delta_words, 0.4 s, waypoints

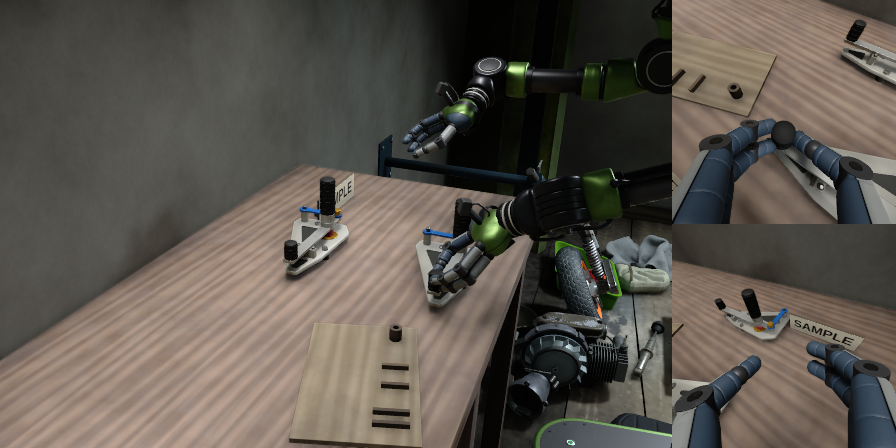R 172 416 1323, -81 57 -13, -15 0 99, 49, tips 0 -34 145, 12 33 146, -12 33 146. L 178 529 953, -71 70 -8, -11 0 99, 14, tips 0 16 144, 12 -16 146, -12 -15 145. Base. Camera 596, 0 41 91, 100 0 0

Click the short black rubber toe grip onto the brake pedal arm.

R left 2 down 1 tipaway 0 open 1t500499500i500500500m500500500 L right 1 down 1 tipright 1 close 14t500472485i500525489m500522491 B500500500
